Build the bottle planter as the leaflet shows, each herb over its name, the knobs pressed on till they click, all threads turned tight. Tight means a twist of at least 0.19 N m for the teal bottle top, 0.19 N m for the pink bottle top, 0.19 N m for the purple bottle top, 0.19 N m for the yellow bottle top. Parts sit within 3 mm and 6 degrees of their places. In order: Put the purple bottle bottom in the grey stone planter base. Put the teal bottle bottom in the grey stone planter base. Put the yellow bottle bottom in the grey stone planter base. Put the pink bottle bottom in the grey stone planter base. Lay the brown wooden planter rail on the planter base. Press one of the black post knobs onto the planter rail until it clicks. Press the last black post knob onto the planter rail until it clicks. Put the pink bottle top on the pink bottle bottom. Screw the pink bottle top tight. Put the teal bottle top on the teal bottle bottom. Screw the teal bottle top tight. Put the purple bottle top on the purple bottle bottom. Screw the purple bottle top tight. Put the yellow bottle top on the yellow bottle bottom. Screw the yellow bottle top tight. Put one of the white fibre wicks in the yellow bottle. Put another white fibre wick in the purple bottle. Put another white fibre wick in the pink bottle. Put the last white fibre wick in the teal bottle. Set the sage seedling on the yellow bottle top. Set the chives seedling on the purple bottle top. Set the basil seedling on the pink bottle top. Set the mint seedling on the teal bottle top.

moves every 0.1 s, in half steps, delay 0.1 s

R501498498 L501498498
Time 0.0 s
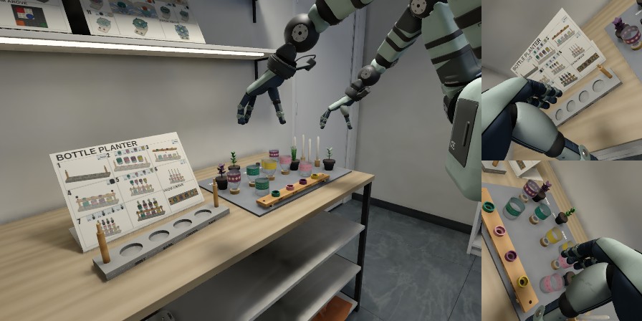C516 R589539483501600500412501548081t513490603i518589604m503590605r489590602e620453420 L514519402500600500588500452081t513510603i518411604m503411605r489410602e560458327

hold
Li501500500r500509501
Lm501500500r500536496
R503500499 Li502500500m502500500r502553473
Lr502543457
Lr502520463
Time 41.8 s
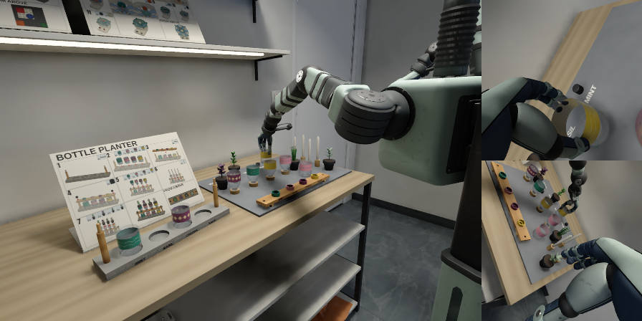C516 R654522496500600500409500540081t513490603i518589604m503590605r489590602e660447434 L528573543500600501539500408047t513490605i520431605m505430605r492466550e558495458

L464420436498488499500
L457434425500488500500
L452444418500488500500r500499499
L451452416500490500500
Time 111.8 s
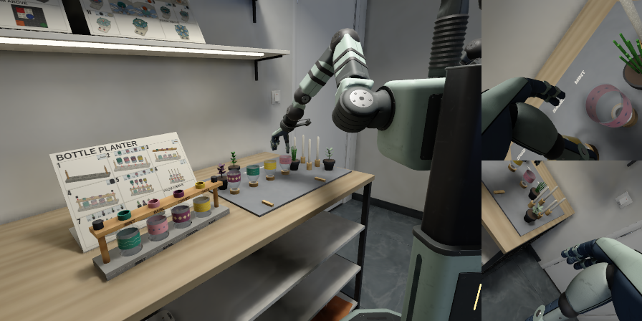C516 R693522503500600500424500565081t513490603i518589604m503590605r489590602e680447442 L545570529501600500557500418074t513504605i520418605m505418605r492466556e591468478

L514500515500506500500
hold
L499498497
Li500501500
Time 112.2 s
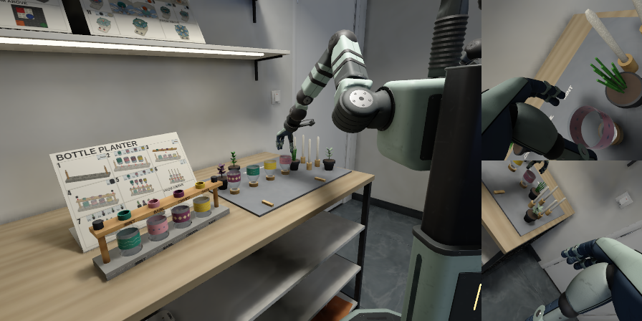C516 R693521503500600500424500565081t513490603i518589604m503590605r489590602e680447442 L550571535501600500550499414074t513504605i520418605m505418605r492466556e589468479

L498506499t500496500i500504500m500504500
L498518499t500495500i500505500m500505500
L498528499i500505500m500505500
L498532499t500496500i500505500m500505500
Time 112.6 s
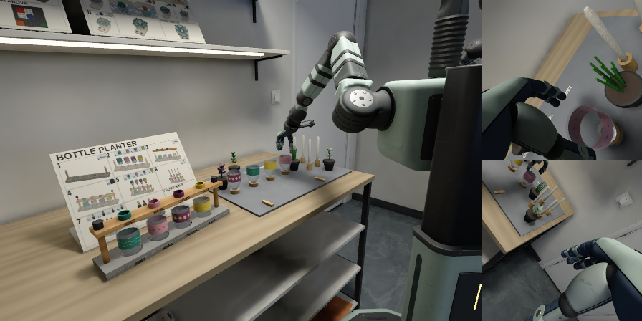C516 R693521503500600500424500565081t513490603i518589604m503590605r489590602e680447442 L550573535501600500550500414067t513501605i520421605m505421605r492466556e589469480

L498530499t500496500i500505500m500505500
L499528497t500496500i500505500m500505500
L501520496t500496500i500505500m500505500
L501512498t500496500i500505500m500505500
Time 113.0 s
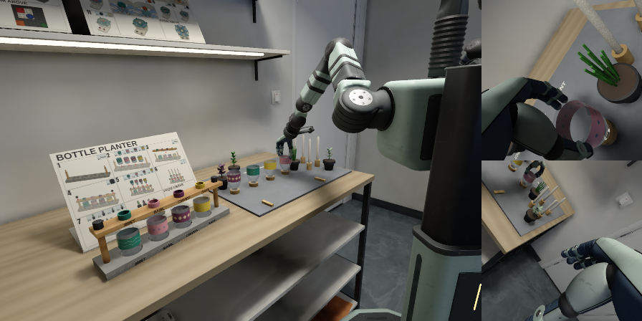C516 R693522503500600500424500565081t513490603i518589604m503590605r489590602e680447442 L550580535501600500550499414056t513496605i520427605m505427605r492466556e588474484

L499506497t500496500i500505500m500505500
L499504497500502500500t500499500i500501500m500501500
Lt500494500i499502500m500502500r500500499
L499502497500500500500t501488500i499505500m500505499r500500497
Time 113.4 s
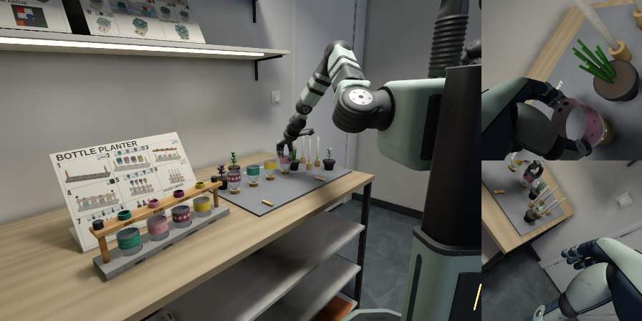C516 R693521503500600500424500565081t513490603i518589604m503590605r489590602e680447442 L550582535501600500550500413051t513495605i520431605m505430605r492466556e587475485

L499500497500498500500t501485499i499507500m500506499
Lm500506499
Lt501485499i500508499m500508499r500500498
Lr500500498
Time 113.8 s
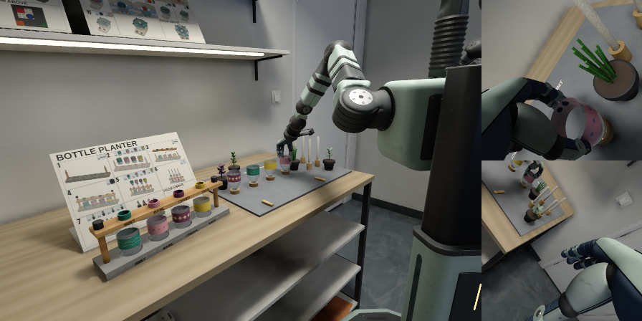C516 R693522503500600500424500565081t513490603i518589604m503590605r489590602e680447442 L550582535500600500550500414049t513493605i520431605m505431605r492466552e588475485

Lr500501499
Lm500507499r500502500
hold
hold
Lr500501501
hold
Lr500501501
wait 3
L501474498500496500500
L499448497500490500500
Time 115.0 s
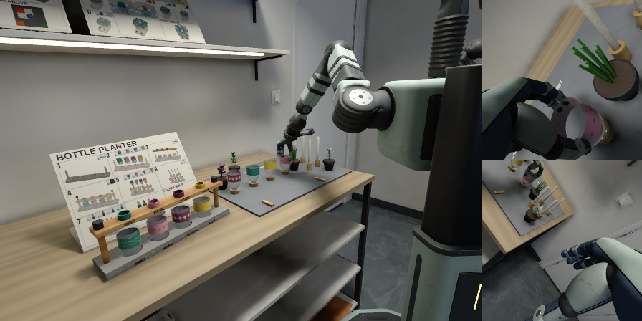C516 R693522503500600500424500565081t513490603i518589604m503590605r489590602e680447442 L550581535501600500551499414049t513493605i520431605m505431605r492469553e588475485

L498446496499478497500
L499460494499468494500
L496468495501466496500e509484484
L493470493501464496500e497480483
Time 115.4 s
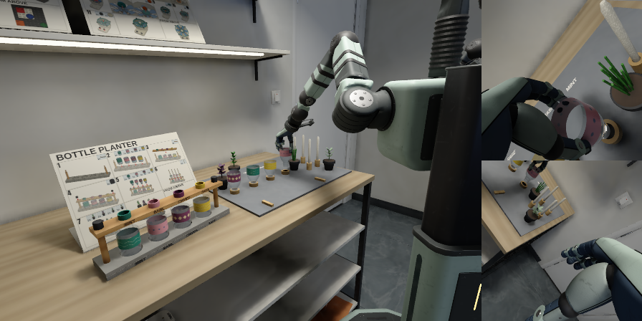C516 R693521503500600500424500566081t513490603i518589604m503590605r489590602e680447442 L550571534503600500568498426049t513493605i520431605m505431605r492469553e591468478

L491470489499464494500e497482483
L490472486499464494500e503488485
L489472485501464496500e505490489
L488472482501464496500
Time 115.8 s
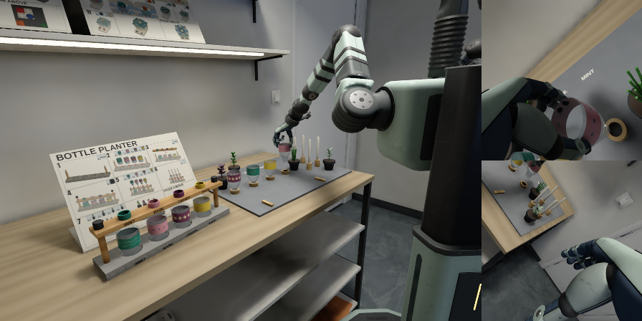C516 R693522503500600500424500565081t513490603i518589604m503590605r489590602e680447442 L548565532507600501583495445049t513493605i520431605m505431605r492469553e591465475

L486476481501466496500
L486478481501464496500
L485480480501464496500
L484480477502464497500
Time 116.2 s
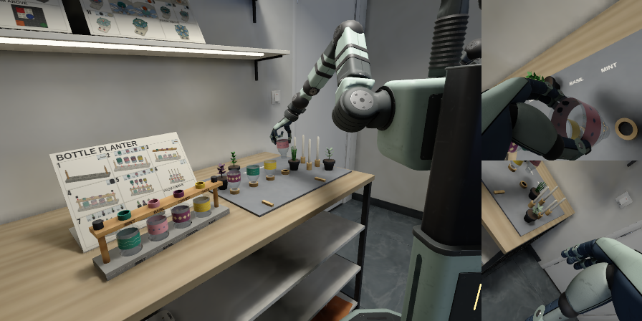C516 R693522503500600500424500565081t513490603i518589604m503590605r489590602e680447442 L545560529509600504595492469049t513493605i520431605m505431605r492469553e591462473

L483480476502464497500
L484482477502466497500
L484482477502464497500
L483480476502464497500
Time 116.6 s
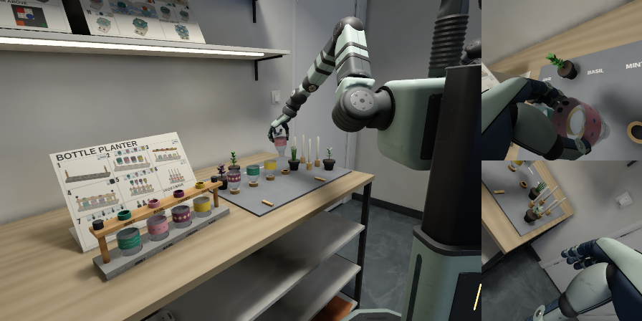C516 R693521503500600500424500565081t513490603i518589604m503590605r489590602e680447442 L541556524510599508599490495049t513493605i520431605m505431605r492469553e590461471

L483482476502464497500
L484482477502464497500
L484482477505464496500
L483482476504464498500
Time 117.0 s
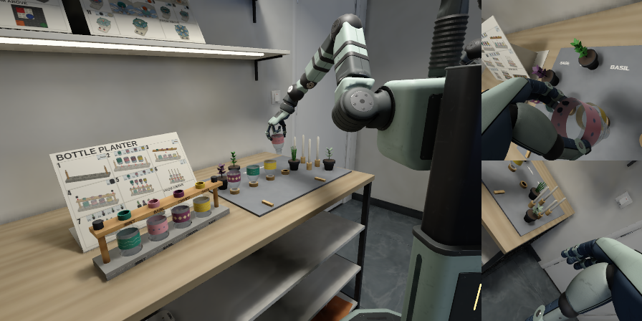C516 R693522503500600500424500565081t513490603i518589604m503590605r489590602e680447442 L537552520510599514596487525049t513493605i520431605m505431605r492469553e587458468

L483484476504466498500
L483484476504466498500e495498497
L484484474504464498500e498498496
L485482475504464498500
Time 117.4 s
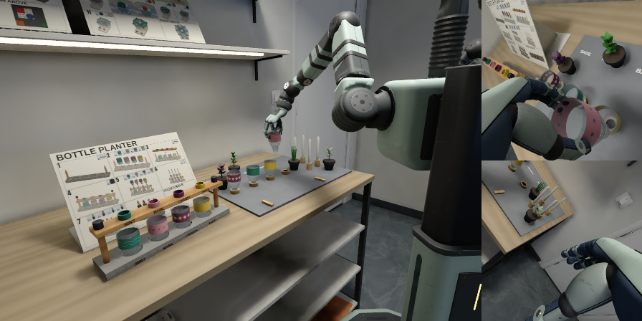C516 R693522503500600500424500565081t513490603i518589604m503590605r489590602e680447442 L534549515507598519586484549049t513493605i520431605m505431605r492469553e585457467

L484482477506464499500
L484484477504464501500
L485484475503464499500
L485484475504466498500
